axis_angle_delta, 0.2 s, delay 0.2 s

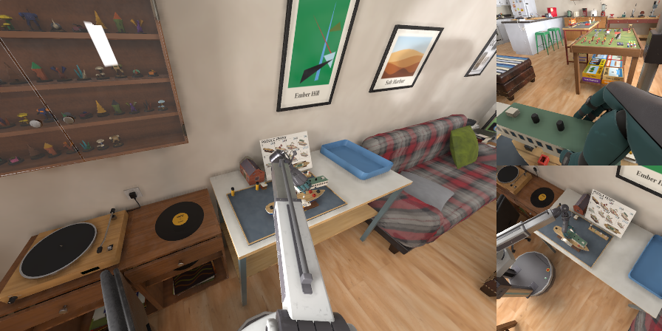R 594 -398 181, 4 -64 -77, -100 -7 1, 43, tips 15 16 122, 21 74 123, 4 74 122, -12 74 119, -28 91 103. Base. Camera 36 143 812, 77 -26 -58, -32 -95 0

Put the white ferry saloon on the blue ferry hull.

position: 0.0 0.0 0.0; gripper: 2.9; thumb: 0.1 1.4 -0.3; index: 0.0 -1.0 -0.1; middle: 0.0 -0.2 0.0; ring: 0.0 -0.2 -0.1; little: 0.0 0.0 0.0
base: -0.7 6.6 0.0
